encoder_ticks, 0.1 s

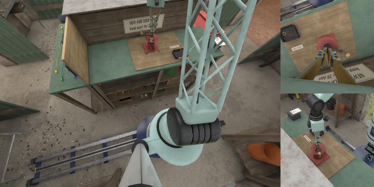R joints 9 37 95 0 48 17, 825 -128 203, 0 0 -100, 43 90 0, 5. Torso joints 157. Camera 38 195 703, 40 -11 -91, -26 -97 0
2152,2464,3130,2048,2597,2237,5,157

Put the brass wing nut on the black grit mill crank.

2152,2466,3130,2047,2595,2238,0,157
